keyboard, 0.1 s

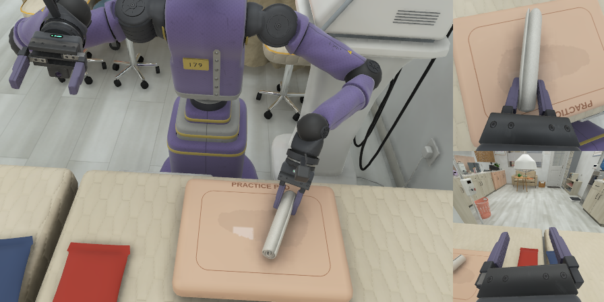R -252 334 407, 5 7 -100, -99 -15 -6, 68. L 158 649 399, -25 75 -61, -92 1 40, 28. Camera 1337, 3 76 65, 100 -4 0

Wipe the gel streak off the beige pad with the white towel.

L> a8 x10
